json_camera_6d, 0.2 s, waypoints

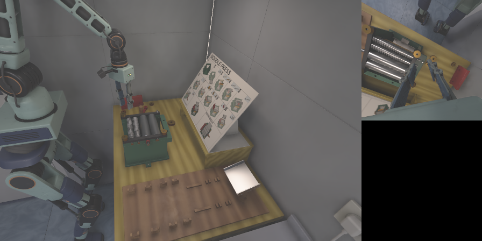R -254 -82 892, -4 78 62, -85 -36 40, 38. Base. Camera 700, 4 -79 -62
{"arm": {"position": [-0.254, -0.082, 0.892], "rotation": [-0.531, 0.507, -0.679, -0.846, -0.357, 0.396], "gripper": 0.038}, "base": [0.000, 0.000, 0.000]}

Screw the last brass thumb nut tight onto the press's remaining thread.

{"arm": {"position": [-0.245, -0.094, 0.916], "rotation": [-0.252, 0.591, -0.767, -0.967, -0.188, 0.173], "gripper": 0.038}, "base": [0.000, 0.000, 0.000]}
